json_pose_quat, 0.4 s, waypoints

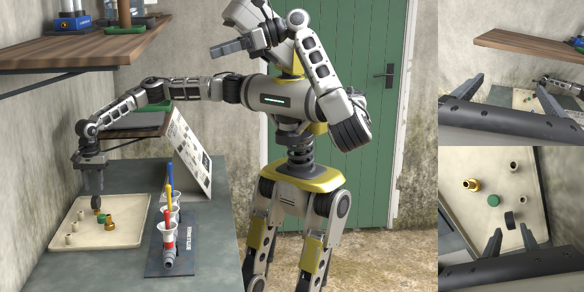R 490 -493 889, 0 0 -100, 65 -76 0, 38. L 431 59 1381, 68 -68 -28, -71 -70 -5, 110. Base. Camera 1276 879 1529, -68 -66 -32, -69 73 -3
{"right": {"position": [0.490, -0.493, 0.889], "rotation": [0.002, 0.939, 0.344, -0.001], "gripper": 0.038}, "left": {"position": [0.431, 0.059, 1.381], "rotation": [0.214, 0.731, -0.323, 0.562], "gripper": 0.110}, "base": [0.000, 0.000, 0.000]}

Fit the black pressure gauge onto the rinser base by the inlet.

{"right": {"position": [0.489, -0.491, 0.851], "rotation": [0.003, 0.944, 0.330, -0.003]}}
